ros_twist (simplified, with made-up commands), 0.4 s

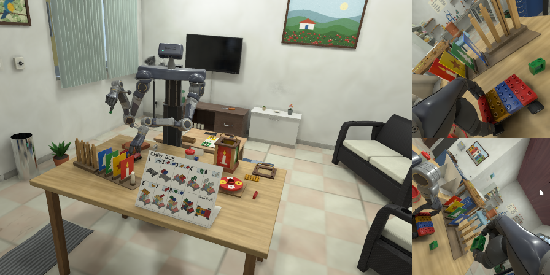R 353 -373 311, 45 -14 -88, 87 28 41, 15, tips 15 26 124, 15 67 125, 6 45 63, -10 43 55, -22 42 51. L 519 -160 55, 0 0 -100, -94 35 0, 59, tips 15 -3 125, 23 -76 125, 7 -77 125, -10 -43 56, -22 -41 51. Base. Camera 2254 366 906, -93 -3 -37, -5 100 6

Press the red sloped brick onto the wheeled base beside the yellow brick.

right_twist: {linear: {x: 0.000, y: 0.000, z: 0.000}, angular: {x: 0.00, y: 0.00, z: 0.00}}
right_gripper: {position: 0.000}
right_thumb: {thumb_x: 0.000, thumb_y: 0.000, thumb_z: 0.000}
right_index: {index_x: 0.000, index_y: 0.000, index_z: 0.000}
right_middle: {middle_x: 0.000, middle_y: 0.000, middle_z: 0.000}
right_ring: {ring_x: 0.000, ring_y: 0.000, ring_z: 0.000}
right_little: {little_x: 0.000, little_y: 0.000, little_z: 0.000}
left_twist: {linear: {x: -0.003, y: 0.001, z: -0.005}, angular: {x: 0.00, y: 0.00, z: 0.00}}
left_gripper: {position: 0.043}
left_thumb: {thumb_x: 0.000, thumb_y: -0.006, thumb_z: -0.001}
left_index: {index_x: 0.000, index_y: 0.000, index_z: 0.000}
left_middle: {middle_x: 0.000, middle_y: 0.003, middle_z: -0.002}
left_ring: {ring_x: 0.000, ring_y: 0.000, ring_z: 0.000}
left_little: {little_x: 0.000, little_y: 0.000, little_z: 0.000}
cmd_vel: {linear: {x: 0.000, y: 0.000}, angular: {z: 0.000}}
